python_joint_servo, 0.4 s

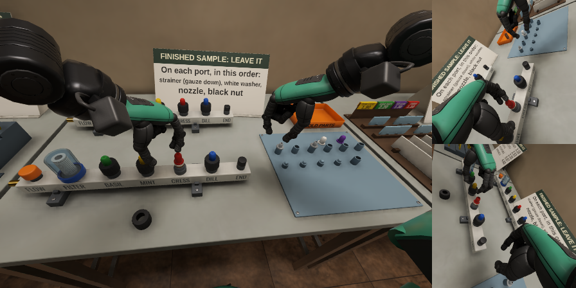R joints 74 103 -46 137 106 -63 4, 370 -260 175, 0 0 -100, 82 57 0, 13, tips 15 27 124, 15 66 125, 6 44 74, -10 40 66, -22 39 60. L joints 126 42 -104 123 95 -48 26, 405 -15 148, -2 -1 -100, -53 85 0, 42, tips 15 -19 124, 24 -75 125, 7 -76 125, -10 -40 66, -21 -39 60. Torso joints 219. Base. Head -19 36. Camera 150 -28 406, 67 -26 -69, -32 -95 5
right.servo_j([1.298, 1.790, -0.795, 2.399, 1.856, -1.096, 0.071])
right.gripper.move(0.013)
right.move_thumb(0.015, 0.027, 0.124)
right.move_index(0.015, 0.066, 0.125)
right.move_middle(0.006, 0.044, 0.074)
right.move_ring(-0.010, 0.040, 0.066)
right.move_little(-0.022, 0.039, 0.060)
left.servo_j([2.207, 0.739, -1.819, 2.151, 1.665, -0.846, 0.454])
left.gripper.move(0.042)
left.move_thumb(0.015, -0.019, 0.124)
left.move_index(0.024, -0.075, 0.125)
left.move_middle(0.007, -0.076, 0.125)
left.move_ring(-0.010, -0.040, 0.066)
left.move_little(-0.021, -0.039, 0.060)
torso.move(0.219)
base.move(0.000, 0.000, 0.000)
head.move(-0.330, 0.620)

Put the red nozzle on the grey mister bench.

right.servo_j([1.294, 1.789, -0.800, 2.399, 1.851, -1.090, 0.071])
right.move_little(-0.021, 0.039, 0.060)
left.servo_j([2.167, 0.620, -1.842, 2.055, 1.611, -0.799, 0.490])
left.move_thumb(0.015, -0.018, 0.124)
left.move_index(0.024, -0.076, 0.125)
left.move_middle(0.007, -0.075, 0.125)
left.move_little(-0.021, -0.039, 0.059)
torso.move(0.220)
